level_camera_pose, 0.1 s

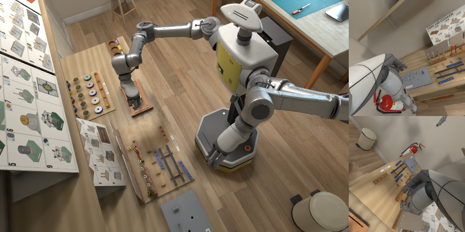R -304 983 682, -22 97 -15, 54 -1 -84, 26, tips 15 30 134, 26 71 136, 7 72 135, -11 43 71. L 109 776 312, 0 100 0, 78 0 63, 104, tips 9 10 133, 25 -112 135, 6 -113 136, -11 -113 131. Base. Camera 2061, -7 85 52, 100 8 0
R424746421478597485554499416026t500500500i500500500m500500500r500500500 L527694328500600500578500563104t500500500i500500500m500500500r500500500 B500500500

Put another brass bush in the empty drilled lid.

R420748407476596485550499413026t500499500i500500501r500501500 Lt500499501m501501499
